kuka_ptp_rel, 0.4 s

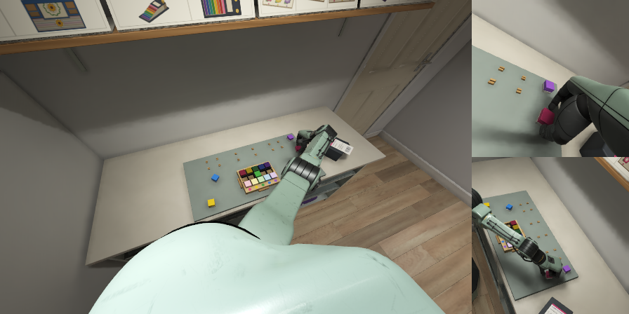R joints 66 59 26 26 -57 -48, 486 -681 51, 0 -1 -100, 89 -46 0, 23, tips 19 27 148, 19 86 150, 8 52 90, -13 49 79. Torso joints 615. Base. Camera 96 -35 787, 54 -28 -79, -46 -89 0

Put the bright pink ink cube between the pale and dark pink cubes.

PTP_REL {A1 0.01, A2 0.28, A3 -1.02, A4 0.23, A5 0.66, A6 -0.42}
GRIP(13.6)
SET_thumb({thumb_x 0.2, thumb_y 2.5, thumb_z 0.0})
SET_index({index_x 0.5, index_y -4.4, index_z 0.1})
